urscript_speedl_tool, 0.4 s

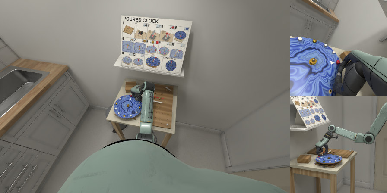R -74 782 575, 0 100 0, -66 0 75, 3, tips 22 40 128, 25 70 131, 8 54 78, -13 51 69. Base. Head -17 53. Camera 822, 0 80 61, 100 0 0

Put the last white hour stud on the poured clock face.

speedl(in_tool([0.000, 0.000, 0.000, 0.00, 0.00, 0.00]), a=5)
rq_move(241)
set_thumb([0.000, -0.002, 0.000])
set_index([-0.003, 0.010, 0.000])
set_middle([0.000, 0.000, 0.000])
set_ring([0.000, 0.000, 0.000])
set_base([0.000, 0.000, 0.000])
set_head([0.00, 0.00])
